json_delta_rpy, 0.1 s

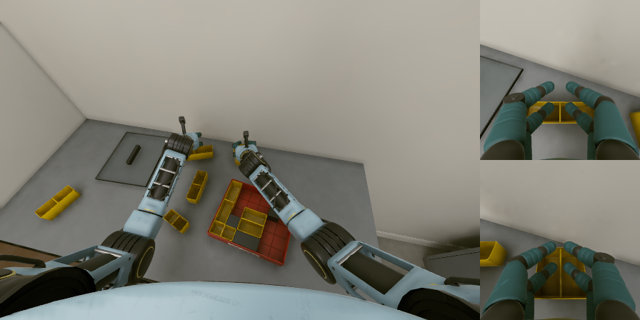R 626 16 73, 80 16 -57, 19 -98 0, 10, tips 19 -13 131, 19 13 131, -19 13 131, -19 -12 131. L 626 236 104, 70 15 -70, 21 -98 0, 16, tips 19 16 131, 19 -16 131, -19 -16 131, -19 16 132. Base. Head 3 56. Camera 125 5 707, 56 3 -83, 5 -100 0

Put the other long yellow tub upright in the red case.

{"right": {"position": {"x": 0.3, "y": -0.8, "z": -1.7}, "grip": 0.02, "thumb": {"thumb_x": 0.0, "thumb_y": 3.3, "thumb_z": 0.1}, "index": {"index_x": 0.0, "index_y": -2.8, "index_z": 0.1}, "middle": {"middle_x": 0.0, "middle_y": -3.4, "middle_z": 0.1}, "ring": {"ring_x": 0.0, "ring_y": 3.4, "ring_z": 0.1}}}
